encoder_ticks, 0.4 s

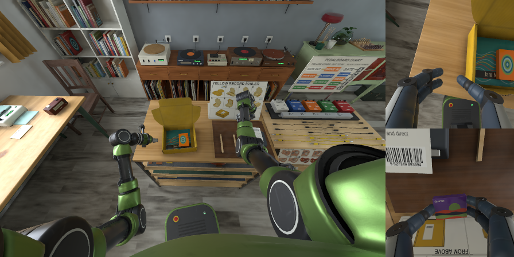R joints 20 39 57 -40 -87 -103, 648 -499 85, 0 -1 -100, 13 99 -1, 53, tips 0 -34 144, 12 36 147, -12 36 147. L joints 6 4 113 44 -98 85, 555 182 127, 41 -3 -91, -7 -100 0, 25, tips 0 22 145, 12 -21 146, -12 -20 147. Torso joints 697. Base. Head -10 54. Camera 107 -14 833, 58 -10 -81, -17 -99 0
2271,2488,2702,1597,1063,878,53,0,-34,144,12,36,147,-12,36,147,2115,2097,3333,2549,932,3021,25,0,22,145,12,-21,146,-12,-20,147,697,0,0,2048,1935,2662

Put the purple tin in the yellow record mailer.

2200,2458,2936,1602,925,710,39,0,-4,134,12,8,140,-12,8,140,2115,2097,3334,2549,932,3021,25,0,22,146,12,-21,146,-12,-20,147,697,0,0,2048,1936,2662
